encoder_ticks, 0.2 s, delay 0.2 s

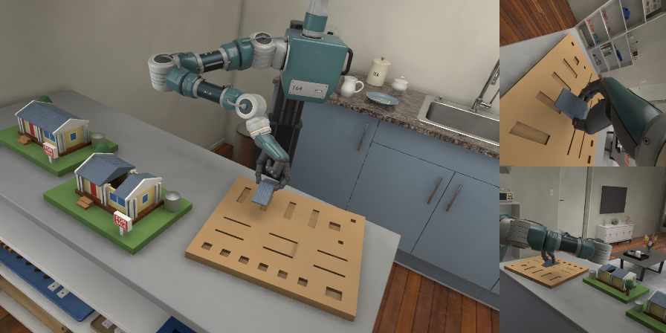R joints 63 64 -74 126 60 -50 -9, 484 -116 970, 35 -12 -93, 37 93 2, 40, tips 15 19 124, 24 73 125, 7 74 125, -10 41 60, -22 41 54. Torso joints 728. Base. Camera 1323 -264 1538, -85 9 -53, 1 99 15
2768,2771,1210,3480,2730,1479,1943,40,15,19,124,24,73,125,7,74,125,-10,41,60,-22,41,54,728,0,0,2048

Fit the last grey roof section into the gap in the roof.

2774,2935,1250,3416,2997,1548,1695,25,15,25,124,23,70,125,7,70,124,-10,41,59,-21,41,54,728,0,0,2048
